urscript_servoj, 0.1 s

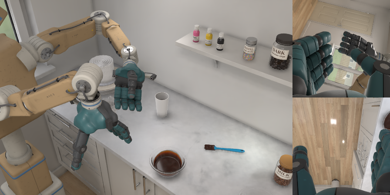R joints 98 -4 28 21 -117 -58, 634 69 469, 0 0 -100, 0 100 0, 156, tips 0 -96 181, 43 93 184, 14 93 184, -14 93 184, -43 93 184. L joints -7 93 115 -11 23 -71, 536 314 472, 68 -71 -19, 29 3 96, 42, tips 0 36 180, 43 -32 183, 14 -32 183, -14 -32 183, -43 -32 183. Torso joints 721. Camera 1253 -347 1207, -55 58 -60, 74 67 -3
servoj([1.7183, -0.0676, 0.4811, 0.3751, -2.0448, -1.0047]) # right
rq_move(0) # right
set_thumb([0.000, -0.096, 0.181]) # right
set_index([0.043, 0.093, 0.184]) # right
set_middle([0.014, 0.093, 0.184]) # right
set_ring([-0.014, 0.093, 0.184]) # right
set_little([-0.043, 0.093, 0.184]) # right
servoj([-0.1226, 1.6185, 2.0134, -0.1835, 0.3930, -1.2357]) # left
rq_move(186) # left
set_thumb([0.000, 0.036, 0.180]) # left
set_index([0.043, -0.032, 0.183]) # left
set_middle([0.014, -0.032, 0.183]) # left
set_ring([-0.014, -0.032, 0.183]) # left
set_little([-0.043, -0.032, 0.183]) # left
set_torso([0.721])

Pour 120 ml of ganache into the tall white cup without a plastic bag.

servoj([-0.1596, 1.4504, 2.0149, 0.0011, 0.2178, -1.2511]) # left
set_index([0.043, -0.033, 0.183]) # left
set_middle([0.014, -0.033, 0.183]) # left
set_ring([-0.014, -0.033, 0.183]) # left
set_little([-0.043, -0.033, 0.183]) # left
